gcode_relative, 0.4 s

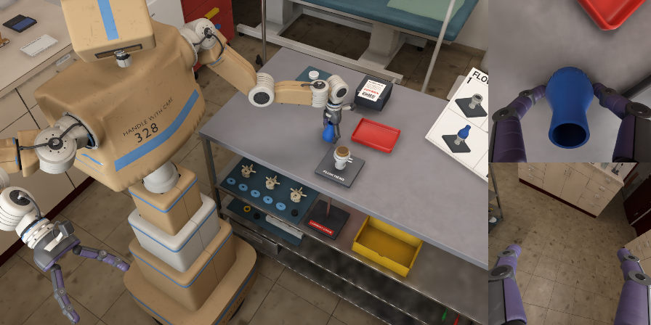R 356 -463 1251, 87 -2 -50, 17 -92 34, 126, tips 0 -74 146, 0 74 147. L 387 551 817, 0 0 -100, 76 -65 0, 58, tips 0 38 146, 0 -37 146. Base. Camera 837 -569 2042, -41 51 -76, 82 57 -6

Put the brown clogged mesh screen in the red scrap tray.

T2 G91 G1 X0.8 Y0.2 Z53.2 A3.2 B-3.8 C-2.9 S74.0
T2 M100 (thumb) 0.0 5.9 0.1
T2 M100 (index) 0.0 -6.1 0.1
